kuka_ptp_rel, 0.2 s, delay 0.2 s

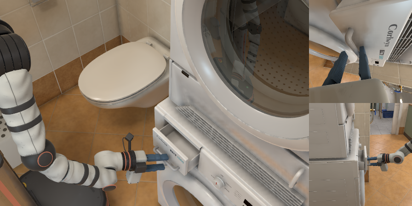R joints -18 24 54 -136 -31 -104, 365 -382 748, 86 -41 -31, 34 -1 94, 40. Torso joints 840. Camera -31 -830 1776, 40 50 -77, 76 -65 -2

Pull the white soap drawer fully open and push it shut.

GRIP(0.0)
